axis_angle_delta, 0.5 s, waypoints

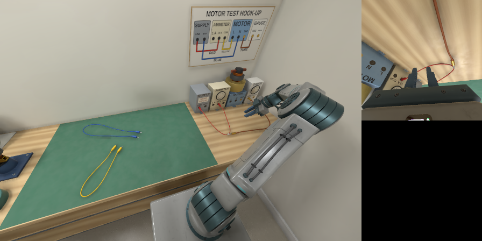R 445 -452 100, 39 33 -86, -84 50 -19, 24. Base. Camera 2 126 609, 69 -21 -69, -29 -96 0

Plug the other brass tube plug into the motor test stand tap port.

position: -6.4 7.1 -2.4; rotation: 0.14 0.37 0.92 28.6
base: 0.0 0.0 0.0
